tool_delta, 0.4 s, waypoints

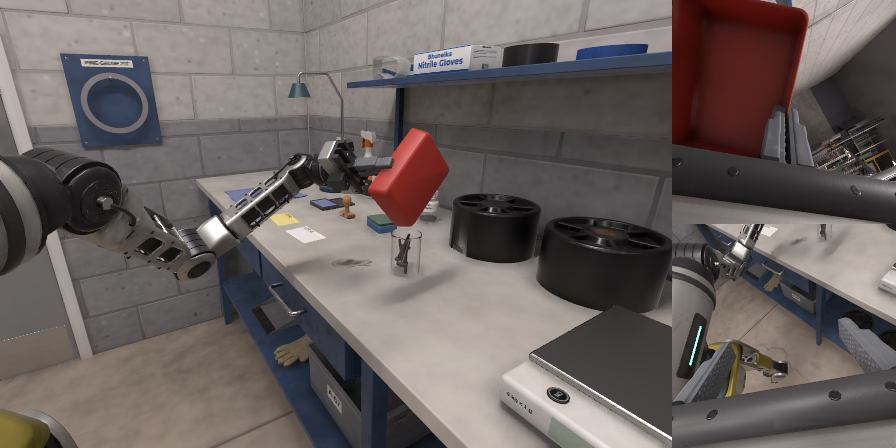R -170 21 104, 10 58 81, 99 1 -13, 110. L 93 114 653, 81 -14 -56, -46 -75 -48, 2. Camera 1287, -1 33 95, 100 2 0

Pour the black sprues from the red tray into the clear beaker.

R500500500 L499501501500500500498
